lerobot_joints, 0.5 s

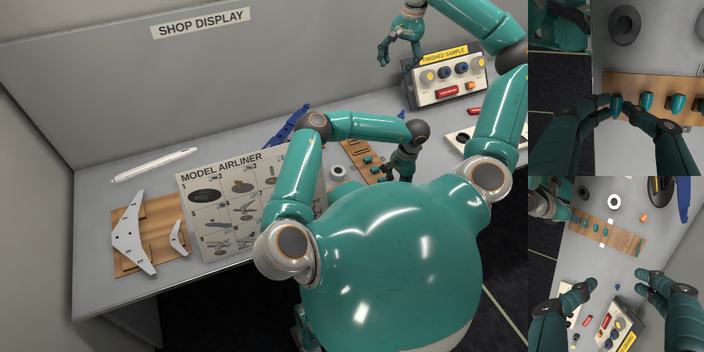R joints 118 74 -73 84 -67 113 -165, 460 -294 360, -1 0 -100, 90 43 -1, 52, tips 0 -35 146, 12 34 146, -12 34 146. L joints 114 -6 -82 79 -80 77 106, 233 -237 62, -6 0 -100, 100 0 -6, 11, tips 0 15 145, 12 -14 147, -12 -13 147. Torso joints 474. Base. Camera -208 341 930, 58 -18 -80, -33 -94 -3
{"right_j1.pos": 117.9, "right_j2.pos": 74.2, "right_j3.pos": -73.4, "right_j4.pos": 83.7, "right_j5.pos": -67.2, "right_j6.pos": 112.6, "right_j7.pos": -164.9, "right_grip.pos": 41, "right_thumb_x.pos": 0.0, "right_thumb_y.pos": -35.0, "right_thumb_z.pos": 145.7, "right_index_x.pos": 11.5, "right_index_y.pos": 33.7, "right_index_z.pos": 146.5, "right_middle_x.pos": -11.5, "right_middle_y.pos": 33.8, "right_middle_z.pos": 146.5, "left_j1.pos": 114.1, "left_j2.pos": -6.3, "left_j3.pos": -82.3, "left_j4.pos": 78.6, "left_j5.pos": -79.5, "left_j6.pos": 77.4, "left_j7.pos": 106.0, "left_grip.pos": 9, "left_thumb_x.pos": 0.0, "left_thumb_y.pos": 15.2, "left_thumb_z.pos": 145.0, "left_index_x.pos": 11.5, "left_index_y.pos": -13.7, "left_index_z.pos": 146.6, "left_middle_x.pos": -11.5, "left_middle_y.pos": -12.9, "left_middle_z.pos": 146.7, "t1.pos": 473.8, "forward.pos": 0.0, "left.pos": 0.0, "turn_left.pos": 0.0}

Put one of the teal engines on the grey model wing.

{"right_j1.pos": 118.0, "right_j2.pos": 74.2, "right_j3.pos": -73.4, "right_j4.pos": 83.7, "right_j5.pos": -67.2, "right_j6.pos": 112.6, "right_j7.pos": -164.9, "right_grip.pos": 41, "right_thumb_x.pos": 0.0, "right_thumb_y.pos": -34.2, "right_thumb_z.pos": 145.0, "right_index_x.pos": 11.5, "right_index_y.pos": 33.7, "right_index_z.pos": 146.7, "right_middle_x.pos": -11.5, "right_middle_y.pos": 33.6, "right_middle_z.pos": 146.6, "left_j1.pos": 114.7, "left_j2.pos": -1.0, "left_j3.pos": -80.9, "left_j4.pos": 84.2, "left_j5.pos": -78.5, "left_j6.pos": 78.6, "left_j7.pos": 106.8, "left_grip.pos": 0, "left_thumb_x.pos": 0.0, "left_thumb_y.pos": 0.4, "left_thumb_z.pos": 137.9, "left_index_x.pos": 11.5, "left_index_y.pos": 0.1, "left_index_z.pos": 141.8, "left_middle_x.pos": -11.5, "left_middle_y.pos": 0.0, "left_middle_z.pos": 141.8, "t1.pos": 473.9, "forward.pos": 0.1, "left.pos": -0.2, "turn_left.pos": 0.0}
